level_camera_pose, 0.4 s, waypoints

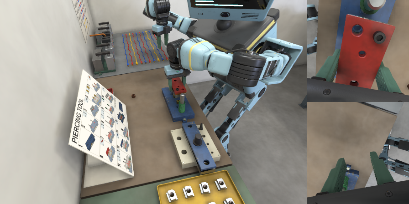R 24 464 1033, 0 100 -1, 75 1 66, 44. L 81 564 746, 1 100 0, -98 1 -19, 56. Camera 681, -5 66 75, 100 7 0
R506616508500600499575501566044 L520641436501600500402501481056

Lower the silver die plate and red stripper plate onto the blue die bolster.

R506616508499600499575501566044 L520647436501600500402501481046
